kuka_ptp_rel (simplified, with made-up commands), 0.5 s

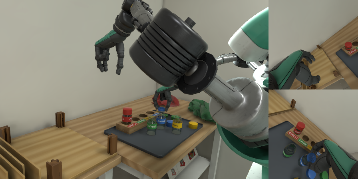R joints 133 51 -123 121 -110 61 -105, 506 -146 117, -1 0 -100, 100 1 -1, 32, tips 15 24 124, 23 70 125, 7 71 125, -10 41 59, -22 40 53. L joints 152 53 -113 102 98 -79 45, 514 216 338, 0 1 -100, -100 1 0, 52, tips 15 -13 125, 24 -80 125, 6 -80 125, -10 -41 66, -21 -39 59. Torso joints 227. Base. Camera 6 745 449, 59 -77 -24, -79 -62 5

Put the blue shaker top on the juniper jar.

R: PTP_REL {A1 -1.47, A2 -0.09, A3 -0.67, A4 0.23, A5 -2.22, A6 -0.79, A7 1.36}
R: GRIP(17.2)
